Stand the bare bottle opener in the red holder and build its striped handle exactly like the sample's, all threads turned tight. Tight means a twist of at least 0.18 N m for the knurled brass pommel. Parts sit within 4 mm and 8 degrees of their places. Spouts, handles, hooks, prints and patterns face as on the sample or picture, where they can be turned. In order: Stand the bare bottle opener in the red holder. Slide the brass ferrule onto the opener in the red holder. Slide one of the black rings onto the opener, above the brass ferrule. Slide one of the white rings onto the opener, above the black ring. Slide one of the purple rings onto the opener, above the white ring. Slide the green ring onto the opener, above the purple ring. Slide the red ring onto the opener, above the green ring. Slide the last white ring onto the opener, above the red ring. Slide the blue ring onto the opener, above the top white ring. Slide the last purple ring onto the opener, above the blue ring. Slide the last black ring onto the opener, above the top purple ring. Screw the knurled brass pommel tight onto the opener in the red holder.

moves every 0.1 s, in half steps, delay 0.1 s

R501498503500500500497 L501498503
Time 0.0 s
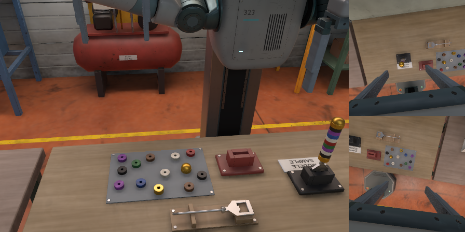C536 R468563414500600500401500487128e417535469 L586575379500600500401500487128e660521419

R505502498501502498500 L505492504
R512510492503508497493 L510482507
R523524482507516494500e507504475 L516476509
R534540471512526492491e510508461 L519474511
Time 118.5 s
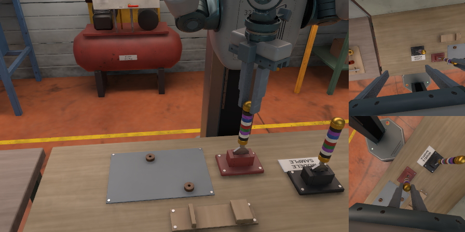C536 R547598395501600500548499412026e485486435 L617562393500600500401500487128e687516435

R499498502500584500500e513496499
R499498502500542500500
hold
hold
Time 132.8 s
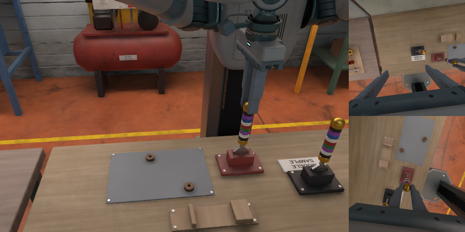C536 R547598395501600500490500599026e464525414 L617562393500600500401500487128e687516435

R499500502502636501500
R501500503500636500500e513464514
R501500503500638500500
R501500503500638500500e516458518
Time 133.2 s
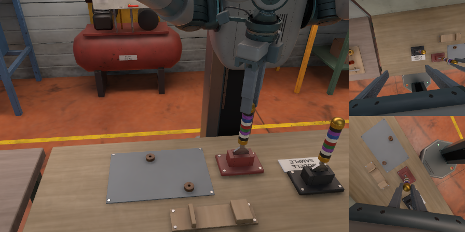C536 R547598395501600500567500575026e465518416 L617562393500600500401500487128e687516435

R501500503500638500500
R499500502500636500500e520458519
R499500502500636500500
R499500502502636501500e526454520
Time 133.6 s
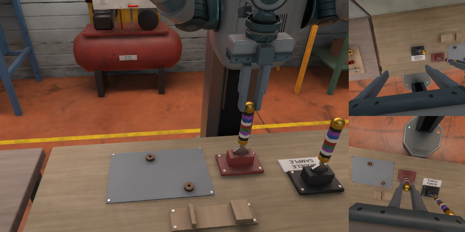C536 R547598395501600500600499500026e468511420 L617562393500600500401500487128e687516435

R501500503502638501500
R501500503502638501500
R501500503500638500500
R499500502500636500500e540448528
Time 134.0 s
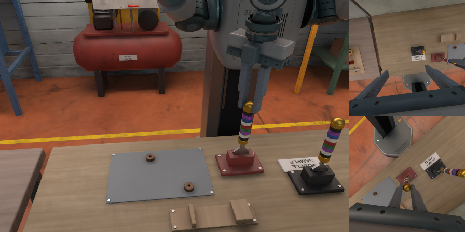C536 R547598395501600500567499426026e472502424 L617562393500600500401500487128e687516435

R499500502501628503500
R499500502501590503500
hold
R499498502500514500500
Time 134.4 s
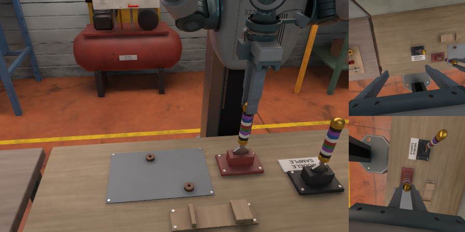C536 R547598395500600500505500400026e478494430 L617562393500600500401500487128e687516435

hold
hold
R501498503500500500510
hold
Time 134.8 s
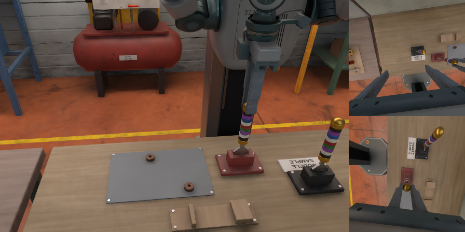C536 R547598395500600500502500400032e478493430 L617562393500600500401500487128e687516435

R501500503500492500500
R499500502500454500500
R499500502500410500500e460560461
R499498502500378500500
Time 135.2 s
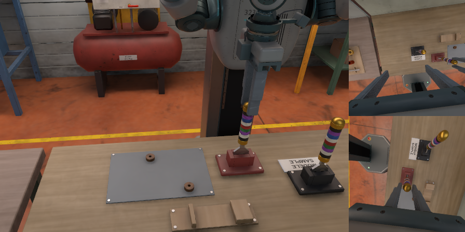C536 R547599396500600500517500402036e478494429 L617562393500600500401500487128e688516435

R500498500500366500500
R500498500498364499500
R501498503498364499500
R499498502498364499500
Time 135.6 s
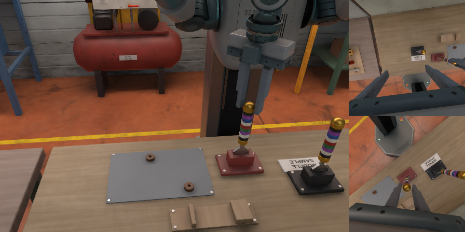C536 R547598395500600500583500444036e470505422 L617562393500600500401500487128e688516435

R499498502500364500500e484548476
R499500502500364500500
R501500503500362500500
R501498503500362500500e490542478
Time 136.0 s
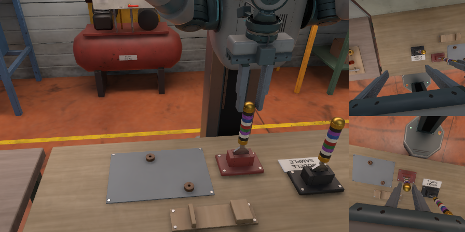C536 R547599395500600500597500524036e467514418 L617562393500600500401500487128e687516435

R501498503500364500500
R501498503500364500500
R501500503500364500500e495538481
R499500502500362500500
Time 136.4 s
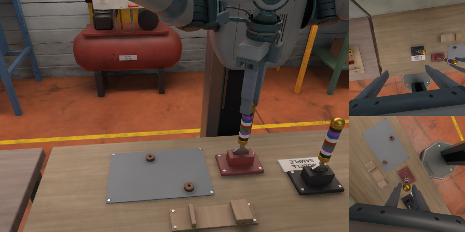C536 R547598396500600500547500588036e465521415 L617562393500600500401500487128e687516435

R499498502500362500500
R499498502500364500500e498536484
R499498502500364500500
R501500503500364500500e499530487
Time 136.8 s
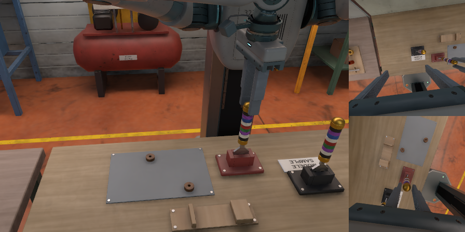C536 R547598395500600500466500594036e464528412 L617562393500600500401500487128e687516435

R501498503500364500500
R501498503500368500500
R501498503500370500500e500520491
R499500502500370500500
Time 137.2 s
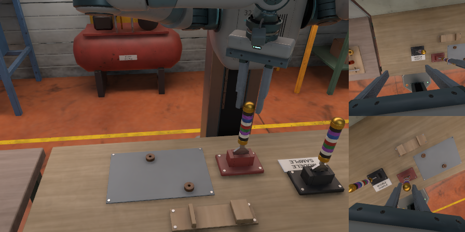C536 R547598395500600500408500540036e463533410 L617562393500600500401500487128e687516435

R501498503498368499500e503516493
R501498503498366499500
R500498500498364499500e502526490
R499500502499364502500
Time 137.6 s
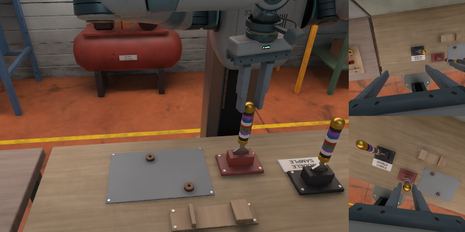C536 R547598395501600500408500461036e463537409 L617562393500600500401500487128e687516435

R499498502499366502500
R501498503500400500500e504522491
R501498503500446500500
hold
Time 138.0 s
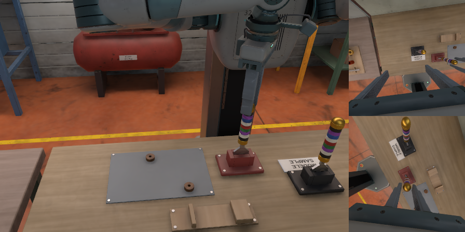C536 R547598395500600500456500410036e463542407 L617562393500600500401500487128e687516435

R501498503500496500486
hold
hold
hold
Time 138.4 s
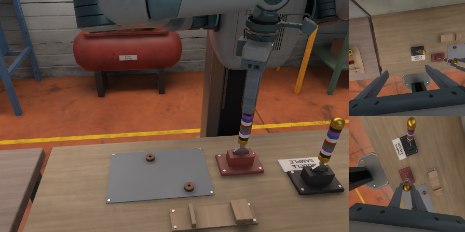C536 R547598395500600500460500408026e463542407 L617562393500600500401500487128e687516435

hold
R499500502500500500495
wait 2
R501500503499546502500
R501500503499594502500
R501500503500628500500e503474508
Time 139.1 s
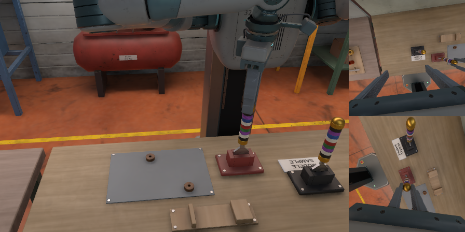C536 R547598395500600500455500411026e463541407 L617562393500600500401500487128e688516435

R499500502500634500500
R499500502500636500500
R501500503500636500500e502472510
R501500503500638500500
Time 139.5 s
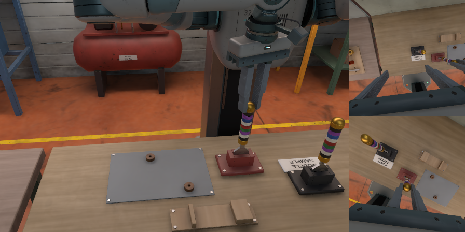C536 R547598395500600500405500469026e463537409 L617562393500600500401500487128e687516435

R501500503500638500500e504468511
R499500502500638500500
R499500502500636500500e504470511
R501500503500636500500
